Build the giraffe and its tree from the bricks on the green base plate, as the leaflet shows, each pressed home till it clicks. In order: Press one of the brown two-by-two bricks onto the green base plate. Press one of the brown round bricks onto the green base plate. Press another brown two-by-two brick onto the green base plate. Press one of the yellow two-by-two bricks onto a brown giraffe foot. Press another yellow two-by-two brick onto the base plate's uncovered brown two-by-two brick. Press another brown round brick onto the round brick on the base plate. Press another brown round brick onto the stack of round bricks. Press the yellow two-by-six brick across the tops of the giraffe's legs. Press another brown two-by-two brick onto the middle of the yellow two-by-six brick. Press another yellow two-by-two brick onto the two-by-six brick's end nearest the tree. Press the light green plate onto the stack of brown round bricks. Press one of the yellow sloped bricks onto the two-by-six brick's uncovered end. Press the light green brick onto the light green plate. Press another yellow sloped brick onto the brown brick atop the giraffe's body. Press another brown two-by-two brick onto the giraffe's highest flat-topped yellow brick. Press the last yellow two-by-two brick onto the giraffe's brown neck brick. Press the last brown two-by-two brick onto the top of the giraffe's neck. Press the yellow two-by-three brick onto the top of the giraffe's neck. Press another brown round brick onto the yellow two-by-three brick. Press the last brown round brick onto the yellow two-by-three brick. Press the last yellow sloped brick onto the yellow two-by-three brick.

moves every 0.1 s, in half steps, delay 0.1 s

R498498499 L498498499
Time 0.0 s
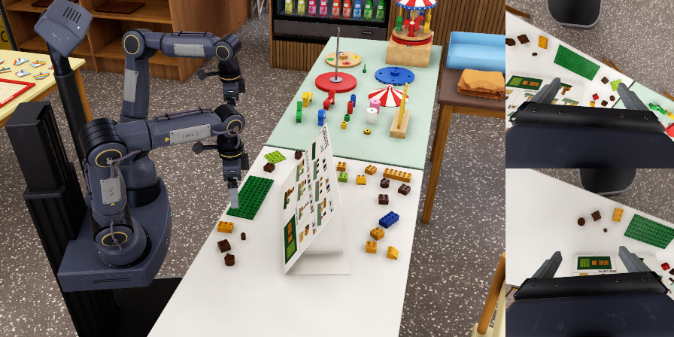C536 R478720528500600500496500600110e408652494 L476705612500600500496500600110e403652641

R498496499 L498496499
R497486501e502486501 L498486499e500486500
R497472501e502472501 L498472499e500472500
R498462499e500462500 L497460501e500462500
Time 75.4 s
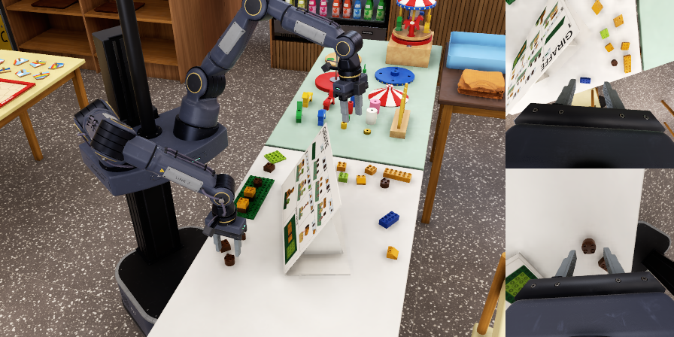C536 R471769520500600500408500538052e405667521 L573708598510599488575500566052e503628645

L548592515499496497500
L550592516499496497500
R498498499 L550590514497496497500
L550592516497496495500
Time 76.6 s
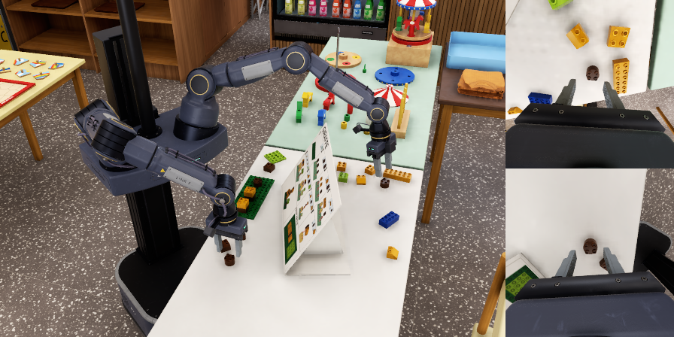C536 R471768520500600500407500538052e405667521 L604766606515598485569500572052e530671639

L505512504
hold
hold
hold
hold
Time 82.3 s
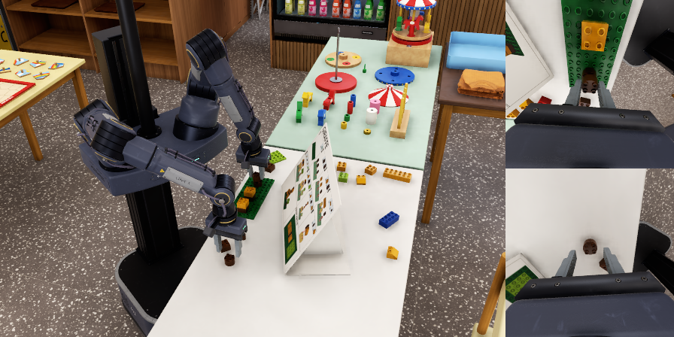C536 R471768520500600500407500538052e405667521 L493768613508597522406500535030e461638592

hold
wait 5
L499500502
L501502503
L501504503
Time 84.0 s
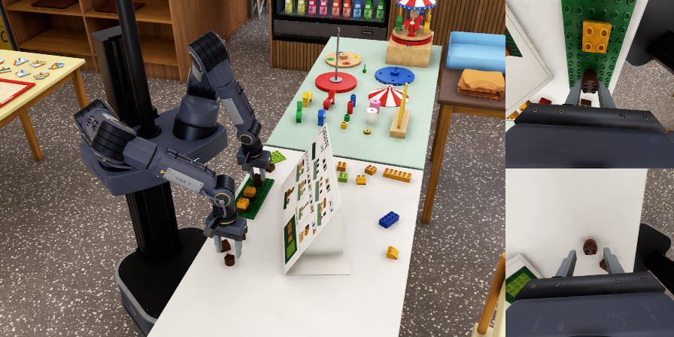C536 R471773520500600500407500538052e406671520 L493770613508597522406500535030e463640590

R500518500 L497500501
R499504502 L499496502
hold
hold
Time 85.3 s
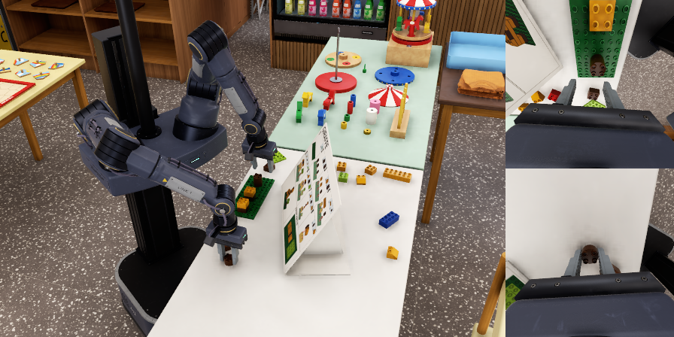C536 R470777520500600500407500538030e407673520 L503762619511597521413500549051e470633599

R500478506 L587504550503536497500
R502458515 L586504546503536497500
R509450545 L590502539504536495500
R516454576500498500500 L593502529504536495500
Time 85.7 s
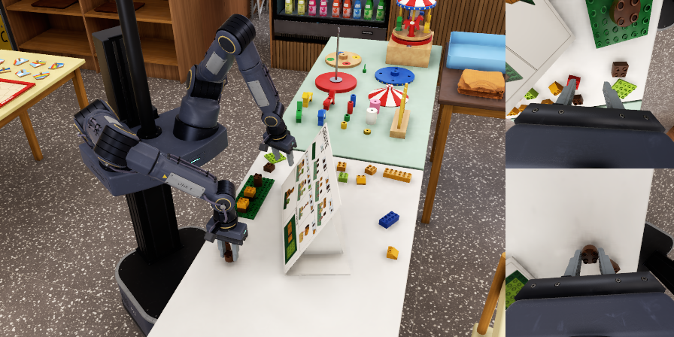C536 R471771522500600500408500538030e407667522 L523763629519596519430500571051e488634608

R521468595 L595504519503536497500
R523480600 L595504511501536496500
R522486603e542490532 L598502502501538496500
R522488603500498500500 L598502495502536494500
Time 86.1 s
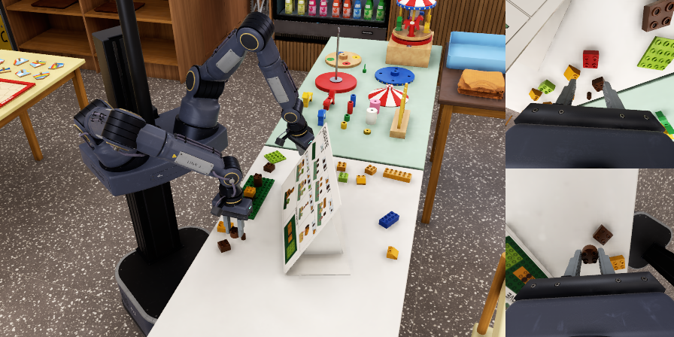C536 R476765543500600499407500537030e415661529 L544765633526595515452500588051e501637617

R522488603 L598502487502536494500
R523486601 L596502482501536496500
R523488601 L594502481499536496500
R521488599 L593502479500536494500
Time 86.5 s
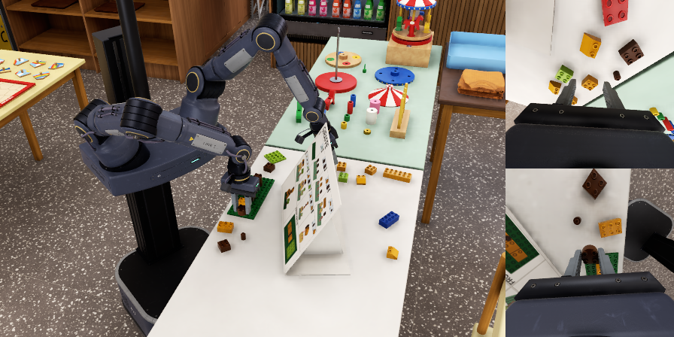C536 R482762566500600499407500536030e425659539 L567765630532594508478499598051e511642626

R522488603502498501500 L595500478500536494500
R522486603e544506552 L595500478499536496500
R522486603e542506553 L595502479499538496500
R521488599e542506559 L593502477499538496500
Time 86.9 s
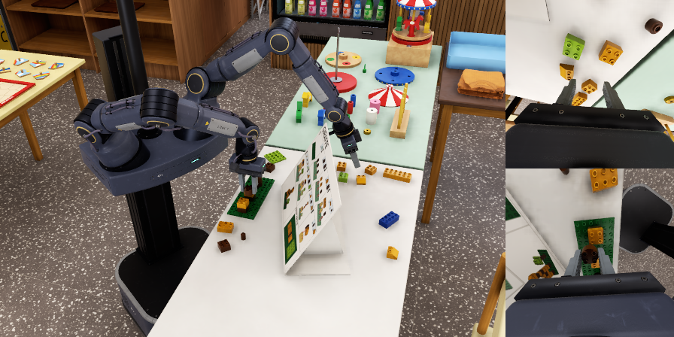C536 R487760588500600500407500536030e435659551 L588766625536593498506500600051e521651636

R520490596501498498500e539508563 L593502477497536495500
R519494588e534510559 L593502477497534495500
R514508567e529516547 L584500480497532495500
R509522545 L571498482499528496500
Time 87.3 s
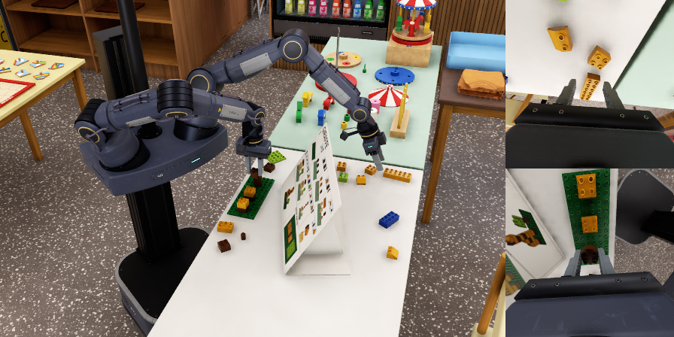C536 R492759608500600500406500535030e442661564 L609767620536592487533500595051e530665645

R504526522 L550498488499520496500
R498522506 L530498493499512497500
R496512501 L514498496499506497500
hold
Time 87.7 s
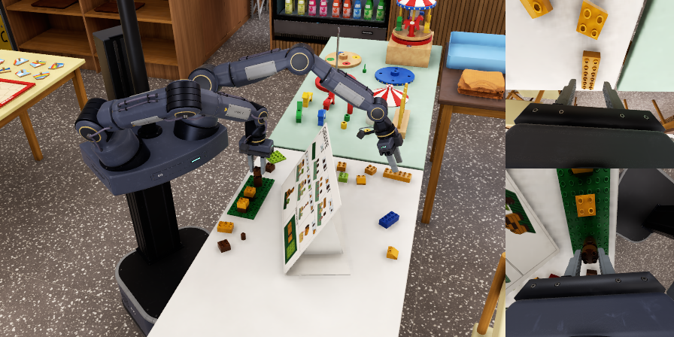C536 R493764613500600500406500535030e445664567 L619768618536592482545500589051e532674647

hold
R498500499 L497496501
hold
hold
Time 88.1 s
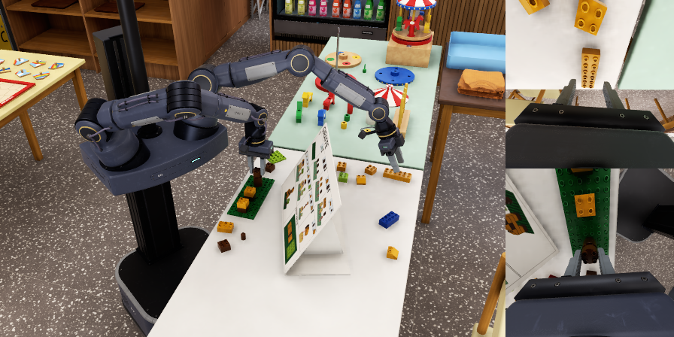C536 R493764613500600500406500535030e445664567 L620768618536591482545500589051e532674647

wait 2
L496496499
L494496498
hold
L496496499
hold
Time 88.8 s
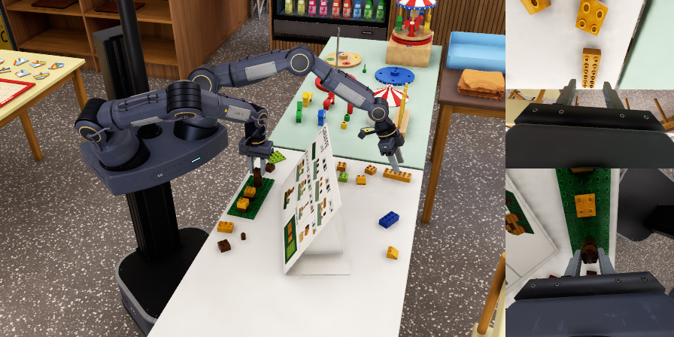C536 R493764613500600500406500535030e445664567 L619767617536591482545500589051e532674647

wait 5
R496500499
R496504499
R498508499
R498510499
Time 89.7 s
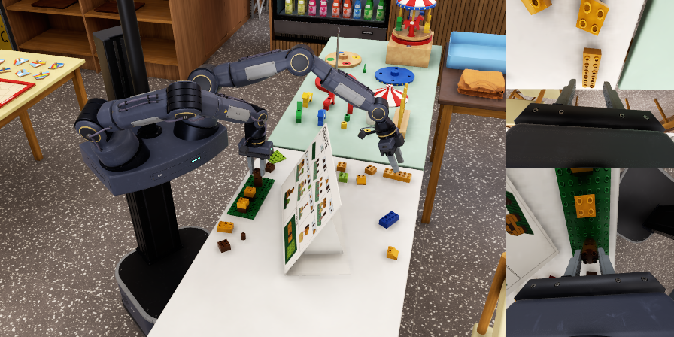C536 R493765612500600500406500535030e445665567 L619767617536591482545500589051e532674647

R498512499
R498514499
hold
hold
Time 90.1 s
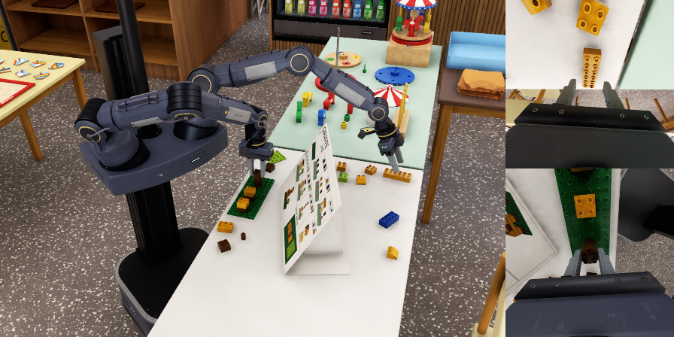C536 R493766612500600500406500535030e445665567 L619767617536591482545500589051e532674647

L498526499
R496508499500500500510 L501550498500502500471
R496504499500500500508 L501542498
R496498499 L498518499
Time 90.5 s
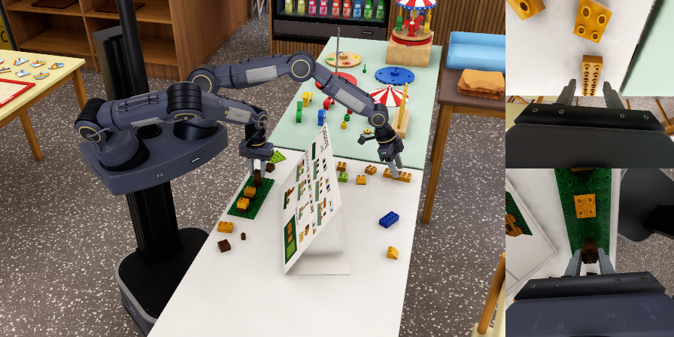C536 R493766612500600500406500535030e445665567 L620775617536592481546500589051e534681646

L496504501
R497496501
L497496501
R497498501498500499503 L498496499500500500469
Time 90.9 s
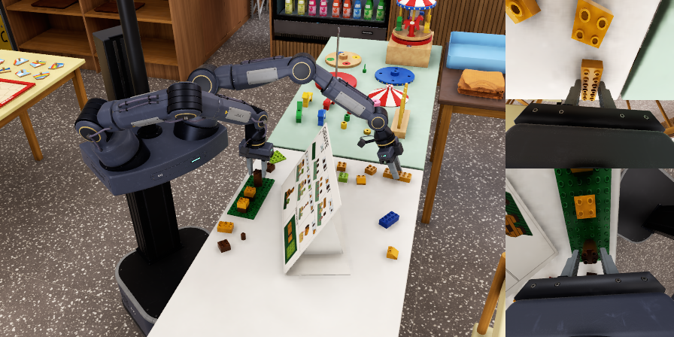C536 R493766612500600500406500535038e445665567 L619776617536591481546500589031e534681646

hold
R497494501 L497494501
R496476501 L496474501500502500500
R490456499500500500513 L494448500500508500500
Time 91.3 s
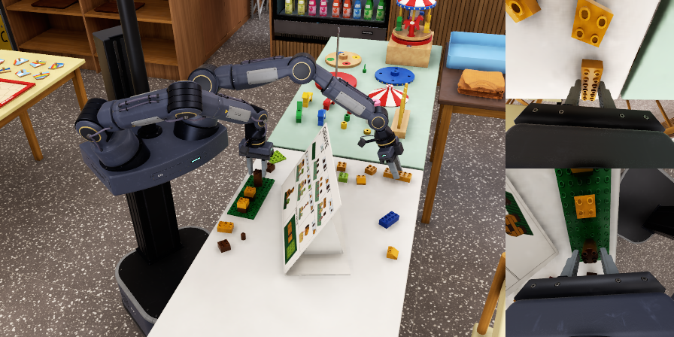C536 R493764612500600499406500535041e445663567 L619774617536591481547500588030e533679647

R462446488500506500500 L482420503500516500500
R431446480500514500500 L468406507500522500500
R412452474500516500500e447442460 L448406511500526500500
R406460472500516500500 L431420514500526500500
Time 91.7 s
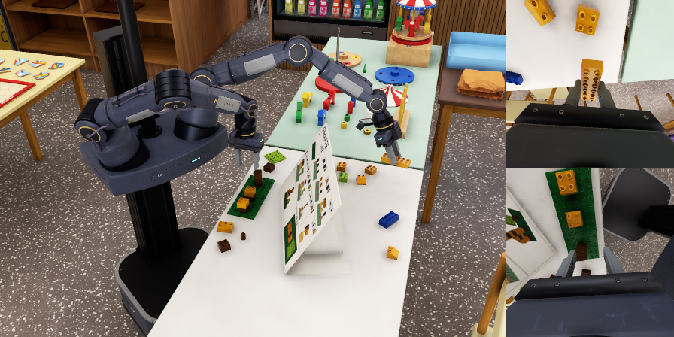C536 R480753609500600499409501542052e435651561 L613756619533591476560499580030e529662653

R406464472502516501500 L415440517500526500500
R410464474502516501500 L404458520499526502500
R419470477499514502500 L399474523499524502500
R431474480499512502500 L394486523500526500500
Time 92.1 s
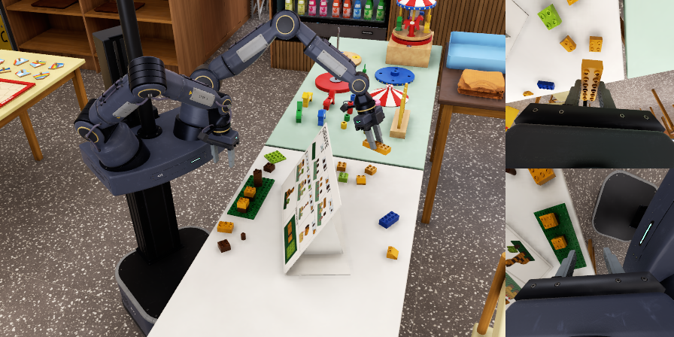C536 R461745603500600500415500553052e421639555 L593746623528591470574499567030e519645664

R450482486500508500500 L392496523500526500500
R467488492500506500500 L392500523499526502500
R482494496 L392504525499526502500
L392504523499526502500
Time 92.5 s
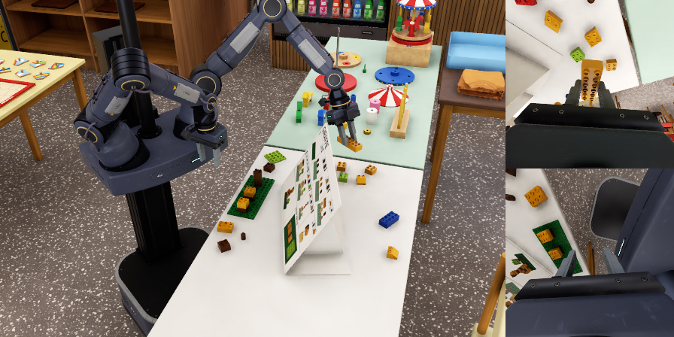C536 R453742601500600500418500557052e415634554 L570746628521591465586500551030e509636674

L391504520500526500500
L390504516500526500500
L389504505499526502500
L393504494499526502500
